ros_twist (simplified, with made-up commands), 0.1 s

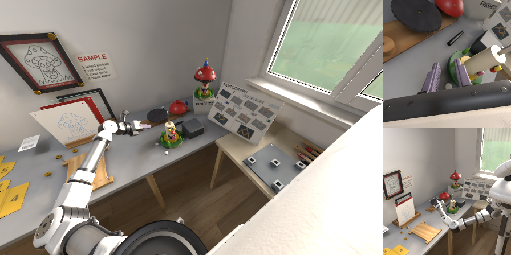R 881 -107 881, 30 -77 -57, -53 -63 57, 29. Base. Head -31 43. Camera 241 -43 1416, 63 -38 -68, -52 -85 0

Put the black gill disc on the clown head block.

twist: {linear: {x: 0.089, y: 0.009, z: -0.009}, angular: {x: -0.46, y: 0.33, z: 0.45}}
gripper: {position: 0.029}
cmd_vel: {linear: {x: 0.000, y: 0.000}, angular: {z: 0.00}}
head: {pan: 0.00, tilt: 0.00}
